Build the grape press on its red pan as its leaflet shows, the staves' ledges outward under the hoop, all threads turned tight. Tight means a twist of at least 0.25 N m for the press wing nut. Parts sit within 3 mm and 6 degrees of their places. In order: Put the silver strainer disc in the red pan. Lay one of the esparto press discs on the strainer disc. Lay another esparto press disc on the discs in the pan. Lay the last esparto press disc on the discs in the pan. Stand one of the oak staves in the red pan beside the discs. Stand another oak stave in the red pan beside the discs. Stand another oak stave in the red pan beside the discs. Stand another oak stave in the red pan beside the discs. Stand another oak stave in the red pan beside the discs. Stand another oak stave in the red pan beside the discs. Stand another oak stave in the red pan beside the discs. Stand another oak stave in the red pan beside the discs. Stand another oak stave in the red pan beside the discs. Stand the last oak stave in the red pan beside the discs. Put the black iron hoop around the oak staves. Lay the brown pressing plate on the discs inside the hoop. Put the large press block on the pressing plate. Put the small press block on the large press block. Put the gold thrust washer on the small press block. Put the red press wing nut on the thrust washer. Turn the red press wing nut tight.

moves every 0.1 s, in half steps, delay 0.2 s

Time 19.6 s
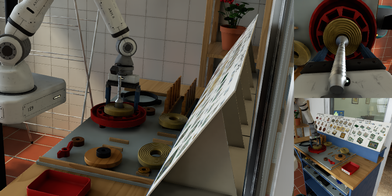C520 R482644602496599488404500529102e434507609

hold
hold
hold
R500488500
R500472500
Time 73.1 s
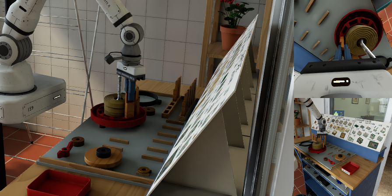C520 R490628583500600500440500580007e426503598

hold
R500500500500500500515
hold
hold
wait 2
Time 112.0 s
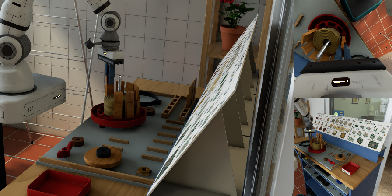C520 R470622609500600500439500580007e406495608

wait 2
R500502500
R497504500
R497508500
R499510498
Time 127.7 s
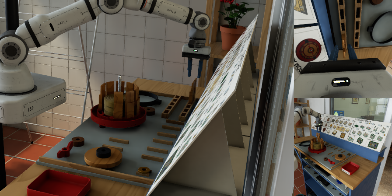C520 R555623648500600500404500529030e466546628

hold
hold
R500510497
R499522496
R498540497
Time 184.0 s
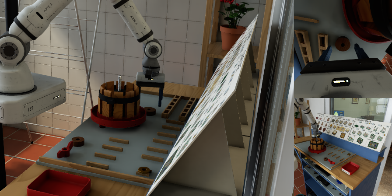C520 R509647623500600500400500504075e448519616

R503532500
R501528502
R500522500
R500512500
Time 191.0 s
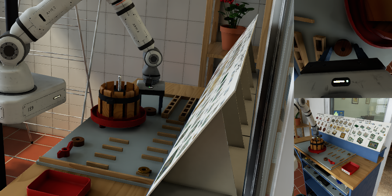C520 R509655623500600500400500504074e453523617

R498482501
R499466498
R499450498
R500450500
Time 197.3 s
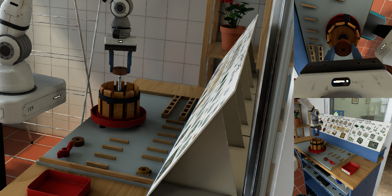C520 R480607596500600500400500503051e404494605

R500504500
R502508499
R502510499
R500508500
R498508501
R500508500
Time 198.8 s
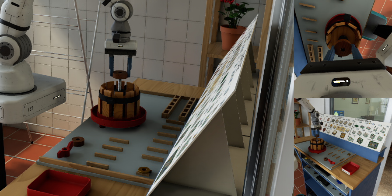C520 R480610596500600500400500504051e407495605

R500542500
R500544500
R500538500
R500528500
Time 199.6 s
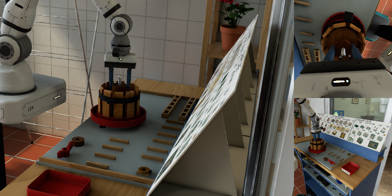C520 R480622596500600500400500504051e415498604

hold
hold
hold
hold
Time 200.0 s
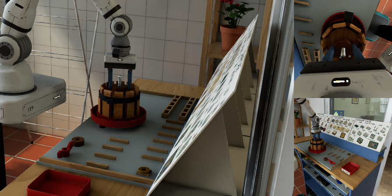C520 R480623596500600500400500504061e415498604

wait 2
R500488500
R500474500
R496456495
R490444487500502500492
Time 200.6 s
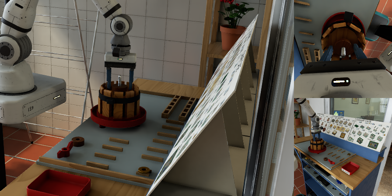C520 R480620596500600500400500504068e413497604

R478452467500506500500
R466474445500508500500
R454504422500512500500
R445528406500514500500
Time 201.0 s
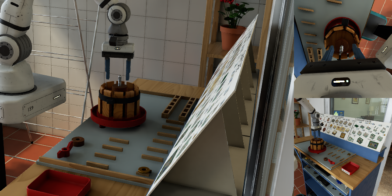C520 R476611589501600500400501507060e405494603

R441546399498514501500
R440556397498514501500
R440560397498516501500
R439564399498516501500
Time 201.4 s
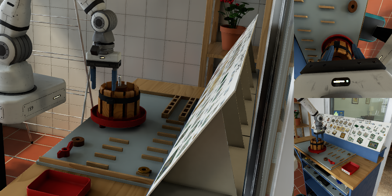C520 R465618572500600500401500516060e403494599

R442572406498514501500
R450580417498512501500
R465582441498508501500
R479576466
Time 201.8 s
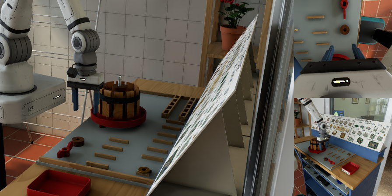C520 R452634550500600501404500527060e411499584

R492558486497502500500
R496538495
R500518500
hold
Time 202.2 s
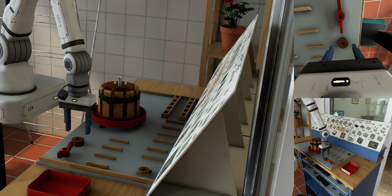C520 R449647546500600500404500529060e418505574

hold
hold
hold
R500508500
R503518500
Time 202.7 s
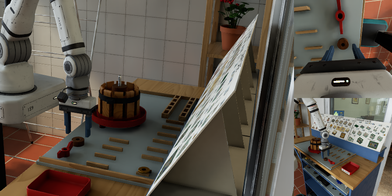C520 R450647546500600500404500529060e418505574

R503528500
R503532500
R500528500
R500520500
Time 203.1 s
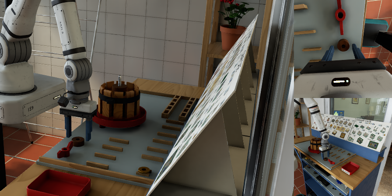C520 R450652546500600500404500529060e422509571

R500510500
R500504500
hold
R500500500500500500460
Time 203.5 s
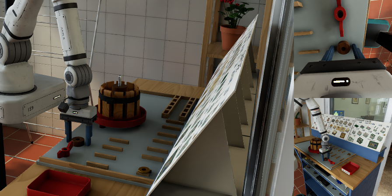C520 R450655546500600500404500529060e424510569

R500500500500500500460
R500500500500500500460
R500500500500500500460
R498500501500500500460
R500500500500500500490
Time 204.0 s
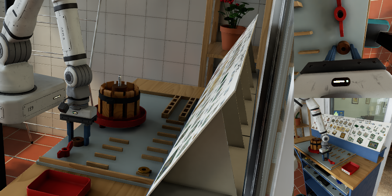C520 R450655546500600500404500529042e424510569

R500500500500500500490
R500500500500500500490
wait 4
R500490500
R500476503
R506454511
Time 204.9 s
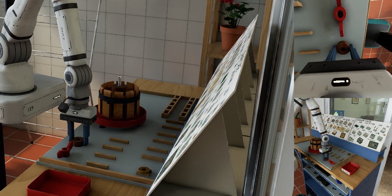C520 R450655546500600500404500529041e424510570

R512436523
R524420542
R535412559
R541408572
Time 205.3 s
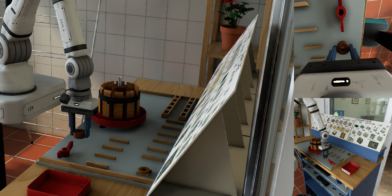C520 R451647548500600499404500529041e419505576

R544408575
R545410576503500500500
R546410578
R545410579
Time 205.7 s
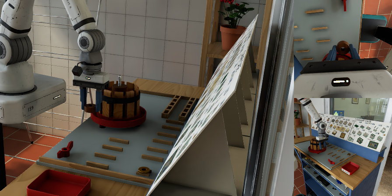C520 R459628562500600499404500529041e409497592

R546412581
R549420581
R547430580
R543454570
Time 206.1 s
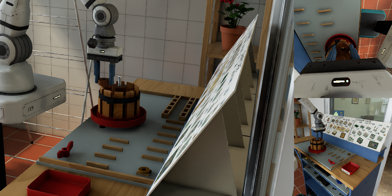C520 R470607580500600499404500529041e398493603

R537480560
R527512542
R516534525
R507538512
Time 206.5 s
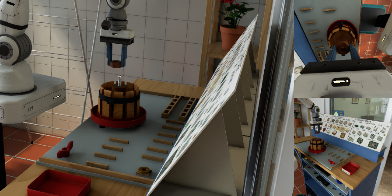C520 R477599592500600499404500529041e399493605

R502528503
R500514500
R500504500
R500500500
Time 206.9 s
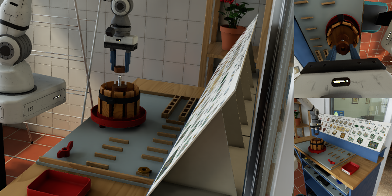C520 R479606596500600500404500529041e404494605

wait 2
R500502500
R501506502
R503508500
R502510499
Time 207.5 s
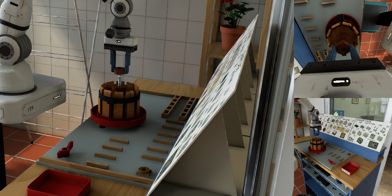C520 R480607596500600500404500529041e404494605

R500512500
R500512500
R500512500
R500510500
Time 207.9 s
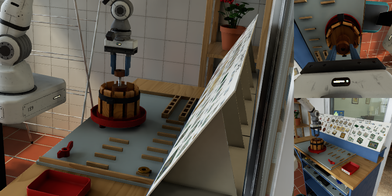C520 R480609596500600500404500529041e406495605

R500510500
R498512501
R500512500
R500512500
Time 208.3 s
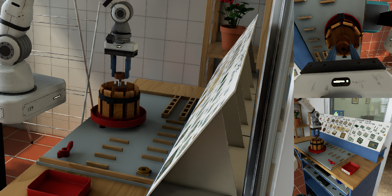C520 R480612596500600500404500529041e407495605

R500510500
R500512500
R500510500
R500512500
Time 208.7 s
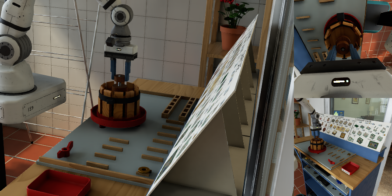C520 R480614596500600500404500529041e409496605

R500510500
R500510500
R500510500
R500512500
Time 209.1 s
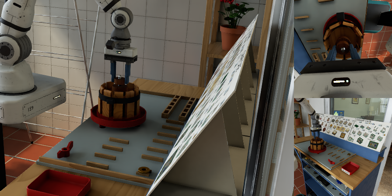C520 R480616596500600500404500529041e411496605

R500512500
R500510500
R497506500
R500500500
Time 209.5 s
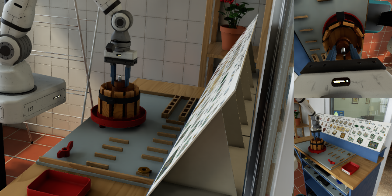C520 R480619596500600500404500529041e413497604

hold
hold
hold
hold
hold
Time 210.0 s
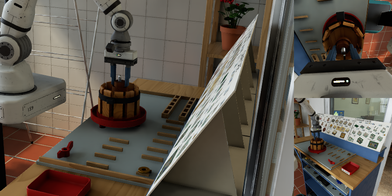C520 R480619596500600500404500529041e413497604

R497500500500500500513
hold
hold
hold
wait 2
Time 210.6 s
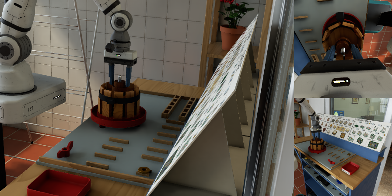C520 R480619596500600500404500529054e412497604

R500496500
R500486500
R502472499
R501452494500502500500
R504440485500506500500
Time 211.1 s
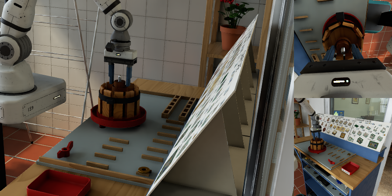C520 R480618596500600500404500529054e412496605

R511444464500518500500
R515462441500530500500
R522488413500542500500
R529510396500550500500
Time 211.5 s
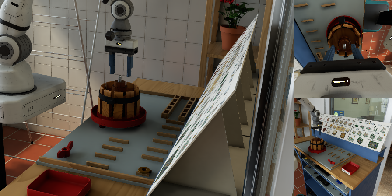C520 R481606591500600500407500538054e406495603

R533528385500554500500
R534538382500556500500
R531542382500558500500
R531542382500558500500
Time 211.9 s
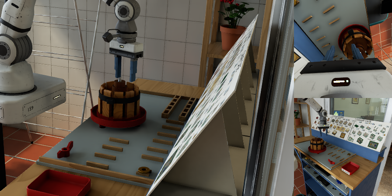C520 R487609569500600501427499568054e416499594

R531542382499558498500
R534542382497558500500
R534542382497558500500
R534544382499558498500
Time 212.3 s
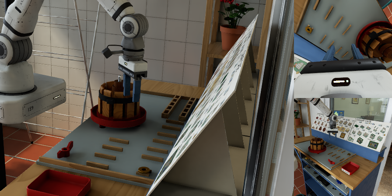C520 R493617545500600501461499592054e428508580

R532544383499558498500
R530548387500556500500
R529558396498550501500
R525570414497542500500
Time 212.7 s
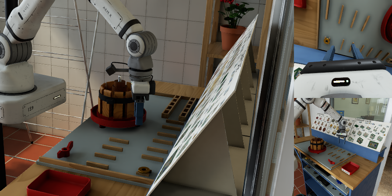C520 R500626520500600501502499600054e437522565

R517574442499528498500
R510568470499516498500
R504550489
R502532499
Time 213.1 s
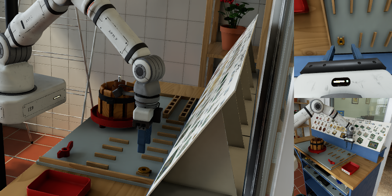C520 R504640504500600501528499596054e443535555

hold
hold
hold
hold
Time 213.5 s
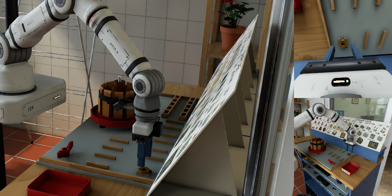C520 R505646504500600500529500596054e445537554

hold
R500510500
R500518500
R502528499
R503530500
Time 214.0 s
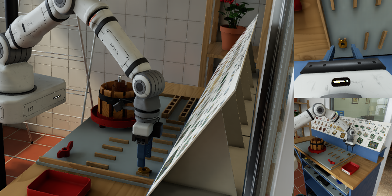C520 R505647504500600500529500596054e445538554

R501528502
R500520500
R499512498
hold
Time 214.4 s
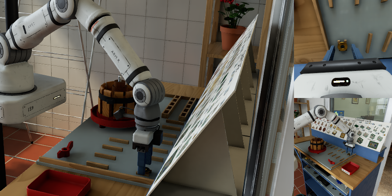C520 R505653504500600500529500596054e446542553

R500500500
R498498501500500500460
R500500500500500500460
R500500500500500500460
R500500500500500500460
